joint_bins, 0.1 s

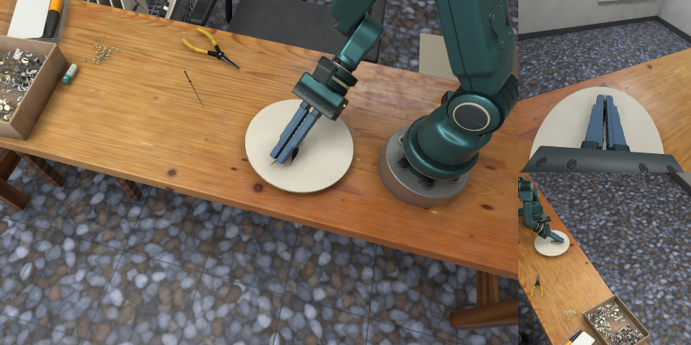R joints 27 34 127 75 52 24, 252 60 763, 36 68 -64, 88 -47 0, 4. Camera 229 371 1293, 8 -45 -89, -97 -25 4

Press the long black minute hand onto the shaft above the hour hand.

128 128 129 129 128 127 19
